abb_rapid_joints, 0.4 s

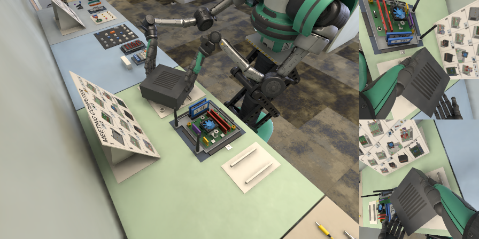R joints 53 17 -18 61 68 -91 54, 585 -94 148, -40 85 -35, 69 2 -73, 30, tips 56 104 74, 27 143 96, 5 154 101, -17 145 97, -40 122 86. L joints 30 7 -46 110 -7 -92 167, 523 -24 144, 78 -52 -35, -13 -68 73, 33, tips 55 -104 74, 27 -147 92, 4 -156 98, -19 -147 94, -40 -124 84. Torso joints 316. Base. Camera 767 679 703, -19 -59 -79, -93 37 -5
T_ROB_R: MoveAbsJ [52.9,16.8,-18.3,60.5,68.0,-91.5,53.6], vmax, fine, tool0;
T_ROB_R: g_MoveTo 29.7;
T_ROB_R: Set_thumb [55.7,104.0,74.3];
T_ROB_R: Set_index [27.2,143.5,96.4];
T_ROB_R: Set_middle [4.5,153.9,101.1];
T_ROB_R: Set_ring [-17.4,145.4,97.1];
T_ROB_R: Set_little [-39.6,122.4,85.6];
T_ROB_L: MoveAbsJ [29.9,7.1,-45.7,110.3,-7.2,-92.5,166.7], vmax, fine, tool0;
T_ROB_L: g_MoveTo 32.6;
T_ROB_L: Set_thumb [55.3,-104.0,74.3];
T_ROB_L: Set_index [26.8,-147.0,91.9];
T_ROB_L: Set_middle [3.8,-156.2,98.3];
T_ROB_L: Set_ring [-18.5,-147.2,94.4];
T_ROB_L: Set_little [-40.4,-123.7,83.5];
Set_torso [315.7];
Set_base [0.0,0.0,0.0];

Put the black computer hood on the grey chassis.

T_ROB_R: MoveAbsJ [50.8,16.7,-17.0,71.1,69.2,-94.1,63.9], vmax, fine, tool0;
T_ROB_R: g_MoveTo 15.2;
T_ROB_R: Set_thumb [55.6,104.2,74.0];
T_ROB_R: Set_index [26.2,136.0,104.3];
T_ROB_R: Set_middle [4.4,143.5,112.0];
T_ROB_R: Set_ring [-18.3,140.3,102.7];
T_ROB_R: Set_little [-39.3,121.2,87.0];
T_ROB_L: MoveAbsJ [31.1,10.1,-42.1,117.3,-1.3,-93.5,162.6], vmax, fine, tool0;
T_ROB_L: g_MoveTo 16.6;
T_ROB_L: Set_thumb [55.3,-104.3,74.4];
T_ROB_L: Set_index [26.6,-141.9,98.6];
T_ROB_L: Set_middle [4.4,-142.7,113.0];
T_ROB_L: Set_ring [-17.9,-137.7,105.1];
T_ROB_L: Set_little [-39.8,-119.8,88.5];
